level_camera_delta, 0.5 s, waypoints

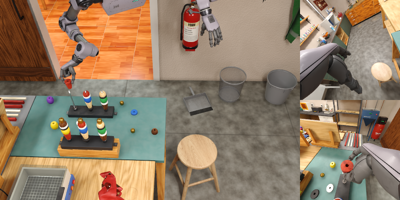R -539 1221 1297, -5 86 -50, -97 8 23, 20, tips 16 22 124, 22 69 125, 5 44 63, -12 43 56, -28 40 51. L 280 1048 1426, 0 100 0, -44 0 90, 96, tips 15 12 123, 26 -105 124, 5 -106 125, -16 -106 122, -40 -102 103. Base. Camera 1482, -3 73 68, 100 5 0

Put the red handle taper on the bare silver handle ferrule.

R494505483500500499485t503514497i499486496m500500500r500500500l500500500 B500500500
